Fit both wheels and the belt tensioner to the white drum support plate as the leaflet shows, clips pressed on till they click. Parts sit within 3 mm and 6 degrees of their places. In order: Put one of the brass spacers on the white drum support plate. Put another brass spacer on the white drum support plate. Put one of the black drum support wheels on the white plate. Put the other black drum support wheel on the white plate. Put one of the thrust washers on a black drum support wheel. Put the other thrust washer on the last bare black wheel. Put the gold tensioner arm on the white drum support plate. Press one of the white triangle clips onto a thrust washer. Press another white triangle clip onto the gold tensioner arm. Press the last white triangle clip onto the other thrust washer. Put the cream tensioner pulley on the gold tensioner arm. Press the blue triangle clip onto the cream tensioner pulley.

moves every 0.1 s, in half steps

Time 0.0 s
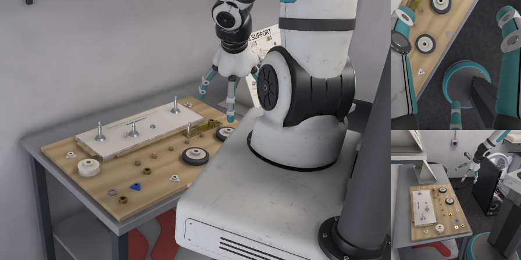C530 R535616505517590540541531414158t500410647i585472647m553573647r447573647l415472647e541480420

hold
B499497500
B498491500
B496482500
B494472500
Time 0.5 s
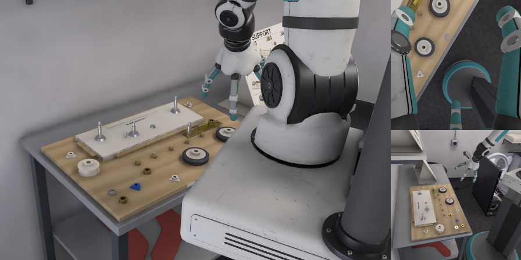C530 R538616509517590540541531414158t500410647i585472647m553573647r447573647l415472647e544480423

B492464501
R505500504 B490457501
B489452500
B488448500
B488446501
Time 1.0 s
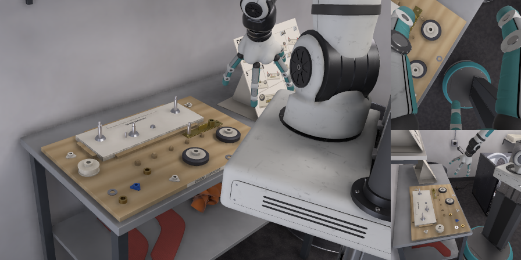C530 R553616530517590540541531414158t500410647i585472647m553573647r447573647l415472647e558480442

B488445501
B488447501
R500500500 B488449500
B489454500
B491459501
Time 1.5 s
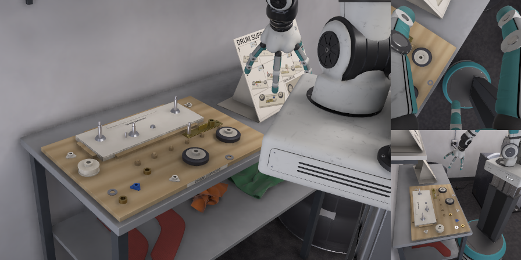C530 R570617553517590540541530414158t500410647i585472647m553573647r447573647l415472647e575480465

B493466501
B494475500
B496484500
hold
hold
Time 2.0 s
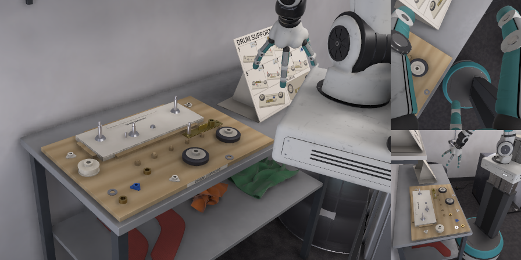C530 R575616561517590540541531414158t500410647i585472647m553573647r447573647l415472647e582480475

hold
hold
hold
R484506487499508506500t500501500i499501500m499499500r501499500l501501500
R461512468499516513500t500505500i495502500m497496500r503496500l505502500
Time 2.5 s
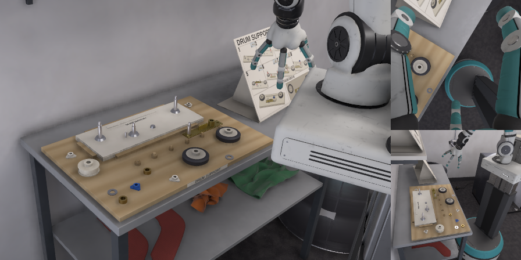C530 R572617558516591539537532413158t500411647i584473647m552572647r448572647l416473647e582480475

R438522456497524518500t500508500i492502500m495494500r505494500l507502500
R424530450493530521500t500510500i491503500m495492500r505492500l509503500
R419536445492532523500t500510500i491503500m494492500r506492500l509503500
R416536442491532522500t500507500i491503500m494492500r506492500l510503500
R417534440491532522500t500506500i490503500m494492500r506492500l510503500
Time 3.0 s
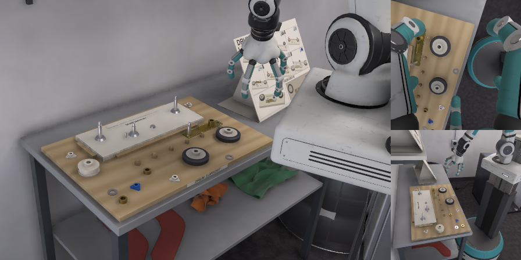C530 R551626544508595530505530405131t500426647i570477647m543559647r457559647l430477647e576481477

R418534437491532522500t500505500i490503500m494491500r506491500l510503500
R420532433489530519500t500506500i490503500m494491500r506491500l510503500
R421532431489528519500t500507500i490503500m494491500r506491500l510503500
R423530430489528519500t500508500i490504500m493491500r506491500l510503500
R427528427489530521500t500508500i489504500m493491500r507491500l511504500
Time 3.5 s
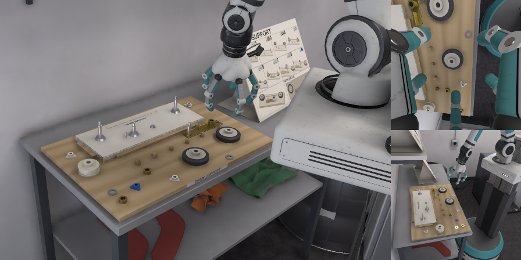C530 R530634525499598521474520406102t500436647i555482647m533546647r466546647l445482647e566483479

R426528424489530521500t500508500i489504500m493491500r507491500l511504500
R428528423489530521500t500508500i489503500m493491500r507491500l511504500
R429528422488532523500t500508500i489503500m493491500r507491500l511503500
R429526422487534525500t500509500i489503500m493490500r507491500l511503500
R432526421484534526500t500510500i489504500m493490500r507490500l511504500
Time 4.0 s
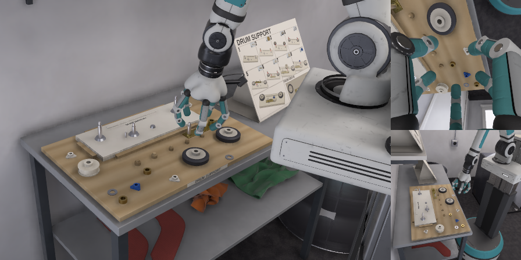C530 R510641504485598513444503417070t500450647i538487647m523532647r477532647l462487647e555486476

R434528421486534527500t500511500i489504500m493490500r507490500l511504500
R438528426486532527500t500511499i489504499m493491499r507490499l511504499
R441526425486530527500t500511499i494502499m496495499r504495499l506502499
R440526422484532528500t500511500i494502500m497495500r504495500l506502500
R438528421481532533500t500511500i495501500m498496500l505501500
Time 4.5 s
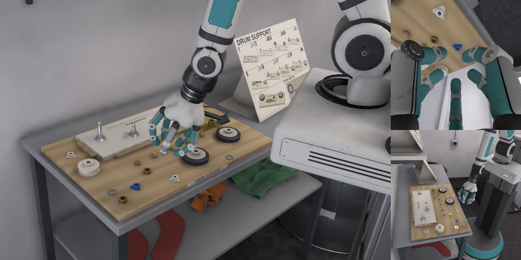C530 R492648484465593508424477439041t500468647i526492647m516522647r485522647l474492647e543491472

R439528428483530534500t500508500i498500500m500499500r501499500l502500500
R446524439484528532500t500507497i488504495m492489495r508489495l512504495
R455518452486522527500t500501500i499501500m499499500r501499500l501501500
R469512467489514521500t500502501i501500501l499500501
R482506481492508514500t500505498i494502497m497496497r503495497l506502497
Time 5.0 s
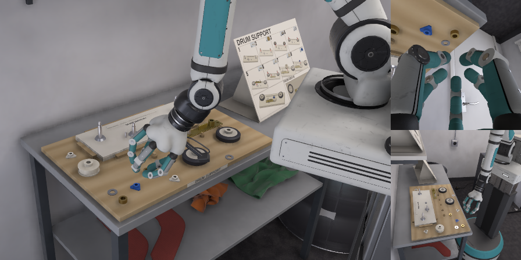C530 R479654470446584506422453459030t500475646i521493646m513518646r487518646l479493646e529500465

R494502493t500500501i502499501m501502501r498502501l498499501
Rt500501500i499500500m499500500r500499500l501500500
Rt500499501i505498502m503504502r497504502l495498502
hold
hold
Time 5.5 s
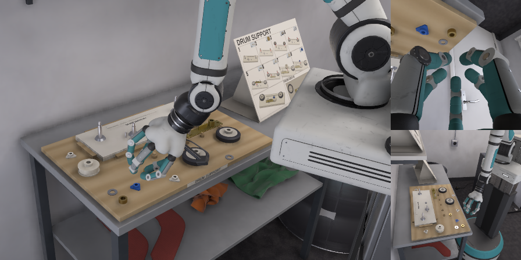C530 R479654469445583506422451460030t500477646i522493646m514519646r486519646l478493646e528501464

hold
hold
R504496502
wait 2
R501500503
R494506504499500493500
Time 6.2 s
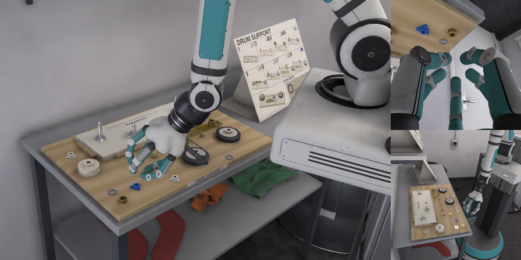C530 R479654470445584506422452460031t500477646i523492646m514519646r486519646l477493646e528501464

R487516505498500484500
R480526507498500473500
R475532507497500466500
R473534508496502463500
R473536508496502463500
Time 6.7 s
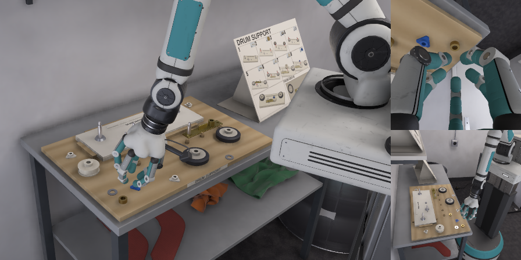C530 R472663471470595504411474462031t500476646i523492646m514519646r486519647l477492646e523505465

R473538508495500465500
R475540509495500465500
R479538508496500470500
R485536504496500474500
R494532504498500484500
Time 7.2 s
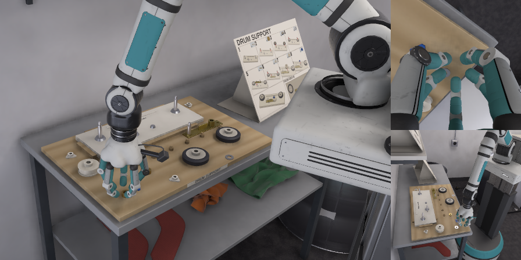C530 R467674473498600500408498462031t500477646i523492646m514519646r486519647l477492646e513518467

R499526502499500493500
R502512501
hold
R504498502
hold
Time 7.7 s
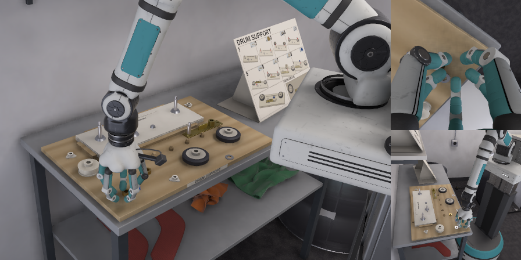C530 R467677473500600500407500462031t500476646i523492646m514519646r486519647l477492646e511522467

R502498501501500503500t500501500i499501500m499499500r501499500l501501500
R505496504503502514500i497501499m498497499r502497499l503501499
R507492509505504528500t500505498i492503496m495493496r505493496l508503496
R510486513505508544500t500500501i499500500m500499500r501499500l501500500
R511484516506510553500t500502499i497501499m498497499r502497499l504501499
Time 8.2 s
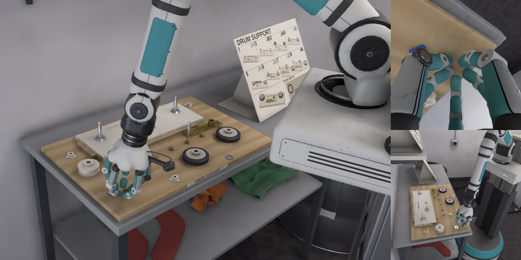C530 R467675475476597504409478466023t500479646i519494645m511515645r489515645l482494645e514518468

R511482520506510553500t500498501i504499502m502504502r497504502l496499502
R510482522506510546500
R509484519504510537500
R508486517502508527500m501501501
R506490511502506516500
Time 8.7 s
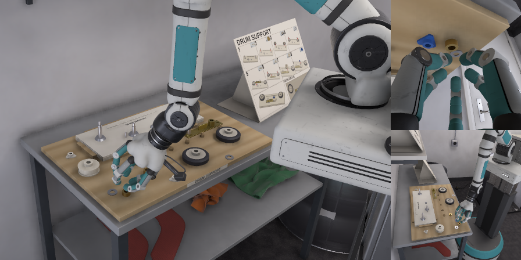C530 R468671480445583510418450472029t500478646i521493646m513518646r487518646l479493646e515517471

hold
hold
R500500500499500493500
R500502500497500486500
R499506502496500479500
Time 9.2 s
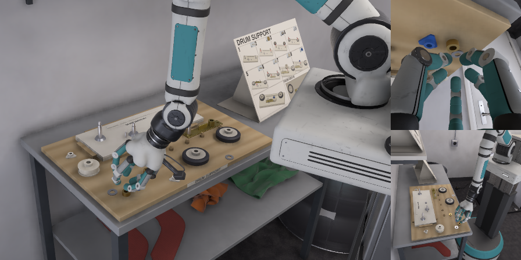C530 R468671480450586510415454473029t500478646i522493646m513518647r487518646l479493646e515517471

R502508501494500473500
R499508502493500471500
R499508502492500468500
R499510502493500466500
R499510502495500467500
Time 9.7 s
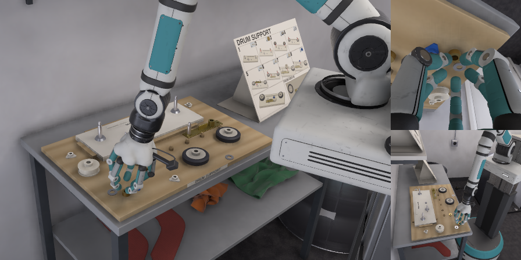C530 R468675480477597504406479475029t500478646i522493646m513518647r487518646l478493646e515517471

R500510500494500469500
R500510500494500473500
R499510502495500476500
R501510503497500481500
R502512501498500488500
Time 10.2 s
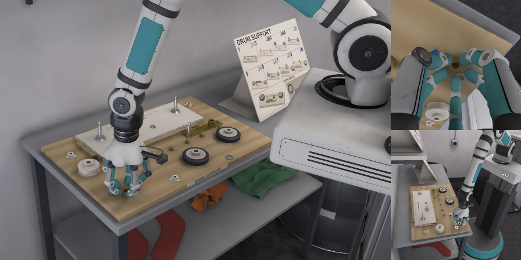C530 R468678480499600501403499475029t500478646i522493646m513518647r487518646l478493646e512522471

R502516501
R502510501
hold
hold
Rt500501500i499500500m499498500r501499500l501500500
Rt500504500i496501500m497496500r503496500l504501500
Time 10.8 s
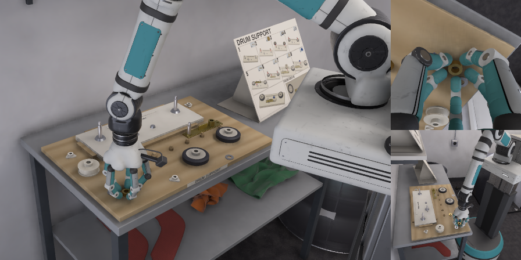C530 R468680480500600501403500475028t500478646i521493646m513517647r487518646l479493646e510524472

Rt500504500m497496500
Rt500504500i496501500m497496500r503496500l504501500
Rt500504500i496501500m497496500r503496500l504501500
Ri496501500r503496500l504501500
Rt500499500i496501500m500500499r502498500l499500500
Rt500503498i497501498m497495497r502497498l504501498
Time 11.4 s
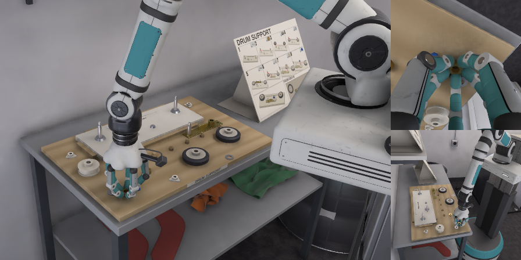C530 R468680480500600501403500475019t500482647i516495647m510514647r490513648l482494647e510524472

Rt500508496i492503495m493490494r506492494l510503495
Rt500512494i487504492m490486491r509488491l515505492
R502496501i486505492m490486491r509487491l515505491
R500484504i486504492
R497472512
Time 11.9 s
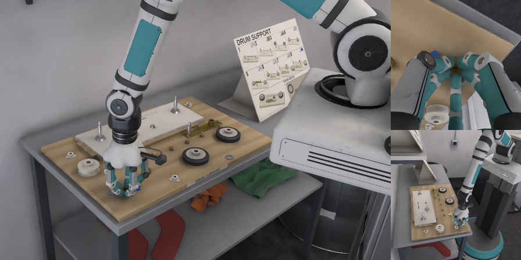C530 R468678480500600501403500475015t500483646i515495646m510512647r491512646l485494646e511524472

R490468533l513506492
R478468556
R466466579
R462466593
R461468596
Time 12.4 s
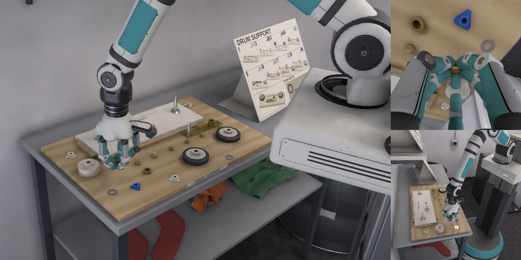C530 R460669499500600500403500475015t500483646i515495646m510512647r491512646l485495646e514522480

R461468596
R459470596
R458472597
R461474596
R462476593
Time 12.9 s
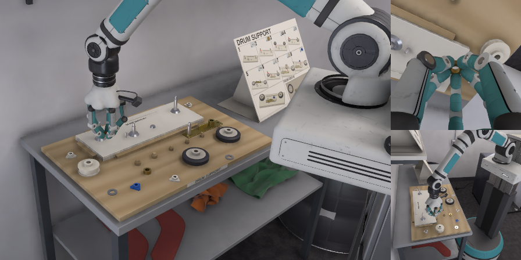C530 R448662525500600500403500475015t500483646i515495646m510512647r491512646l485495646e515528491

R466480583
R472486571
R478492551
R487498536
R494500519
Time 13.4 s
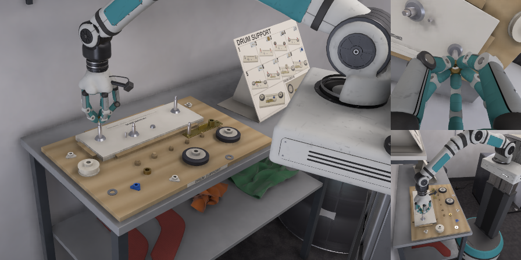C530 R441660540500600500403500475015t500483646i515495646m510512647r491512646l485495646e514538498

hold
hold
hold
Rt500511494i486503492m489487491r508488492
hold
R501500498501500498500
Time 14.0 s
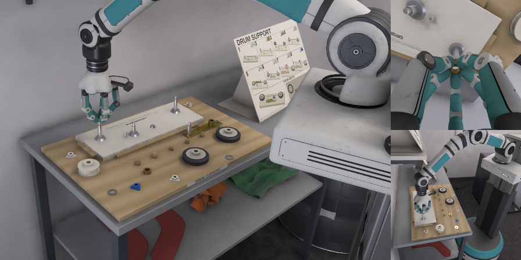C530 R441660540500600501403500475015t500483646i515495646m509513647r491512646l484495646e514538499

R498504499499500497500
R498508499499500497500
R502510501
R503508499
R503508499
